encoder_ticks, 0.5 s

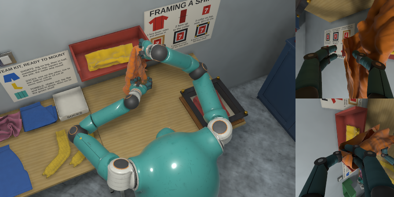R joints 98 35 -30 101 44 -115 -124, 538 -71 561, 82 2 -58, -58 -2 -82, 0, tips 0 -2 141, 12 8 145, -12 7 145. L joints 73 38 -52 122 -153 67 148, 501 -69 359, 73 -58 -36, 61 79 -1, 38, tips 0 28 146, 12 -27 147, -12 -27 147. Torso joints 486. Base. Camera -374 307 1491, 53 -25 -81, -41 -91 1
3166,2444,1707,3194,2546,739,634,0,0,-2,141,12,8,145,-12,7,145,2876,2484,1458,3440,305,2809,3737,38,0,28,146,12,-27,147,-12,-27,147,486,0,0,2048

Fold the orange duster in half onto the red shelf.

3166,2444,1707,3194,2546,739,634,0,0,13,133,12,-8,137,-12,-8,138,2877,2472,1453,3419,299,2800,3732,30,0,23,145,12,-23,146,-12,-24,146,486,0,0,2048
